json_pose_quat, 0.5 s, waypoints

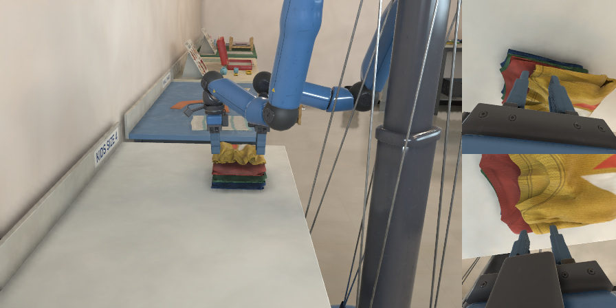R 359 98 116, 1 2 -100, 80 -60 0, 38. L 451 216 115, -3 -4 -100, 80 -61 0, 36. Base. Camera -807 1113 605, 75 -58 -31, -60 -80 2
{"right": {"position": [0.359, 0.098, 0.116], "rotation": [0.007, -0.896, -0.444, -0.009], "gripper": 0.038}, "left": {"position": [0.451, 0.216, 0.115], "rotation": [0.010, 0.896, 0.444, -0.023], "gripper": 0.036}, "base": [0.000, 0.000, 0.000]}

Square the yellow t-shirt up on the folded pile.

{"right": {"position": [0.370, 0.076, 0.095], "rotation": [-0.002, -0.896, -0.444, -0.001], "gripper": 0.032}, "left": {"position": [0.474, 0.210, 0.095], "rotation": [0.000, 0.896, 0.444, -0.001], "gripper": 0.032}}
